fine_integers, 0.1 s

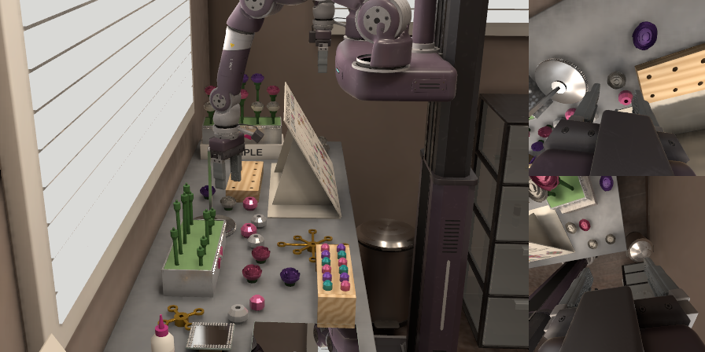R 174 -529 272, 0 0 -100, 0 -100 0, 94. L 428 47 83, -1 0 -100, -50 -87 0, 59. Base. Camera 236 1750 741, 5 -93 -35, -100 -6 0
17379,-52924,27208,-31397,0,28,9400,42819,4670,8335,-30357,8058,236,5929,0,0,0

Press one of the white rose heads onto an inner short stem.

17384,-52892,27215,-31391,-1,25,9400,42893,4689,7555,-30363,8059,147,5929,-1,-1,1
